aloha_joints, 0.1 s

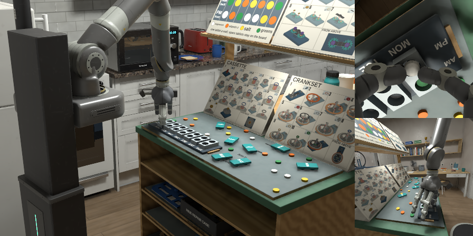R joints -2 48 20 109 -37 24 -9, 565 191 49, 9 10 -99, 68 72 14, 14, tips 0 -22 158, 30 100 173, 0 15 160, -30 100 173. Torso joints 916. Base. Camera -692 -1242 702, 65 69 -32, 73 -69 0
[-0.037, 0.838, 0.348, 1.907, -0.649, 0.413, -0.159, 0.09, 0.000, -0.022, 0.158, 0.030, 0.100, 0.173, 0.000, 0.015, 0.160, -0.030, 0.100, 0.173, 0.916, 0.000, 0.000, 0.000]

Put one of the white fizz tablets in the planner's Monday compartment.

[-0.036, 0.838, 0.350, 1.906, -0.649, 0.416, -0.162, 0.00, 0.000, -0.019, 0.156, 0.030, 0.100, 0.173, 0.000, 0.013, 0.159, -0.030, 0.100, 0.173, 0.916, 0.000, 0.000, 0.000]
